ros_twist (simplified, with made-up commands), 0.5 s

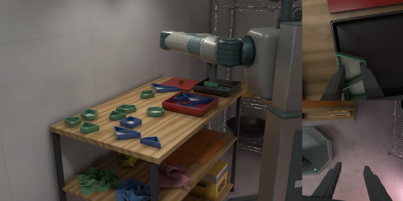R 421 -320 227, 0 1 -100, 55 -84 0, 52. L 600 75 73, 0 0 -100, 71 -71 0, 35. Base. Camera -1235 878 637, 92 -21 -33, -22 -97 -1

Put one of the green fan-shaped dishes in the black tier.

right_twist: {linear: {x: 0.000, y: 0.000, z: 0.000}, angular: {x: 0.00, y: 0.00, z: 0.00}}
right_gripper: {position: 0.052}
left_twist: {linear: {x: 0.000, y: -0.001, z: -0.069}, angular: {x: 0.00, y: 0.00, z: 0.02}}
left_gripper: {position: 0.042}
cmd_vel: {linear: {x: 0.000, y: 0.000}, angular: {z: 0.000}}
